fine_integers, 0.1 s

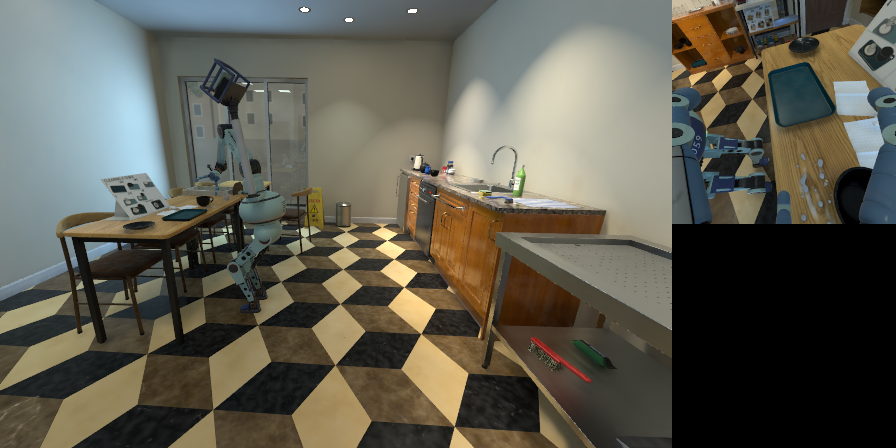R 335 -133 189, 6 86 -51, 72 -39 -57, 142, tips 0 -98 136, 85 49 136, -85 49 136. Base. Camera -691 1984 493, 2 -96 -27, -100 -3 2
33487,-13275,18864,-19884,-8162,-5444,14210,0,-9762,13623,8505,4892,13615,-8504,4890,13617,0,0,0

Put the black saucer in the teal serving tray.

35488,-10707,18898,-20018,-8802,-3597,14210,0,-9825,13686,8497,4947,13652,-8498,4945,13652,-8,-8,0
